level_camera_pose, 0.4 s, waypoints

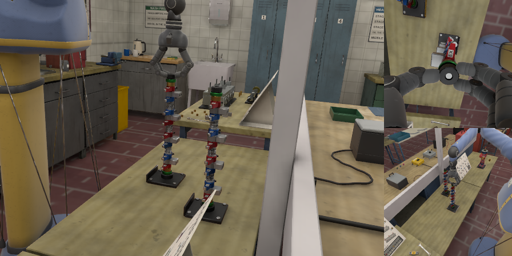R -68 179 1306, -1 100 0, -98 -1 20, 22, tips 0 -23 158, 15 22 160, -15 20 159. Base. Camera 602, 2 28 96, 100 -6 0
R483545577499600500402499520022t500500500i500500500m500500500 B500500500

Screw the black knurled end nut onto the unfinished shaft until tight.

R483545576500600500444499583007t500513494i500488495m500491496
